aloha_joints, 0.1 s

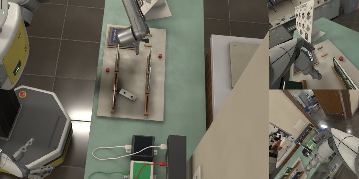R joints -8 59 65 125 -88 88 -92, 388 -430 373, 53 76 -37, 73 -64 -26, 104, tips 9 -10 133, 25 112 135, 7 113 135, -11 113 131. L joints 104 56 -116 97 -98 87 -18, 608 310 109, 24 4 -97, 15 -99 0, 96, tips 10 5 134, 26 -107 136, 7 -107 136, -11 -44 71. Torso joints 705. Base. Camera 719 -833 1799, -4 46 -89, 97 22 7
[1.821, 0.972, -2.027, 1.696, -1.708, 1.510, -0.307, 0.93, 0.010, 0.005, 0.134, 0.026, -0.107, 0.136, 0.007, -0.107, 0.136, -0.011, -0.044, 0.071, -0.135, 1.031, 1.133, 2.186, -1.531, 1.539, -1.609, 1.00, 0.009, -0.010, 0.133, 0.025, 0.112, 0.135, 0.007, 0.113, 0.135, -0.011, 0.113, 0.131, 0.705, 0.000, 0.000, 0.000]

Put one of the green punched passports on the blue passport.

[1.844, 0.931, -2.025, 1.765, -1.817, 1.513, -0.099, 0.93, 0.009, 0.005, 0.134, 0.026, -0.107, 0.136, 0.007, -0.107, 0.136, -0.011, -0.044, 0.070, -0.135, 1.031, 1.133, 2.186, -1.531, 1.539, -1.609, 1.00, 0.009, -0.010, 0.133, 0.025, 0.112, 0.135, 0.007, 0.113, 0.135, -0.011, 0.113, 0.131, 0.705, 0.000, 0.000, 0.000]
